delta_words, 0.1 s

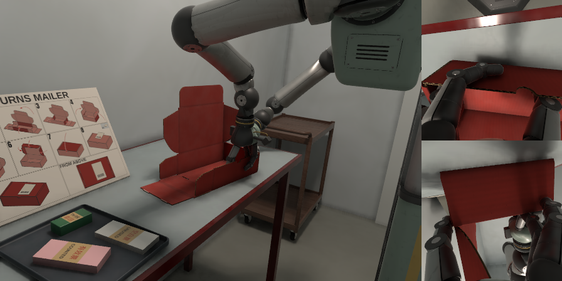R 110 329 1111, -51 27 -82, 83 -8 -55, 114, tips 0 -75 145, 23 82 143, 0 57 150, -23 74 147. L 126 372 998, 3 100 9, -68 8 -73, 126, tips 0 81 142, 23 7 131, 0 -64 150, -23 -64 150. Base. Camera 407, 2 28 96, 100 -6 0

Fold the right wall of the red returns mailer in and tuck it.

R left 1 down 4 near 1 tipaway 2 cw 1 tipleft 2 close 3t500500501i500495503m500498501r500500500 L right 2 away 4 tipaway 0 close 1t500500500i500501500m500486495r500498499 B500500500
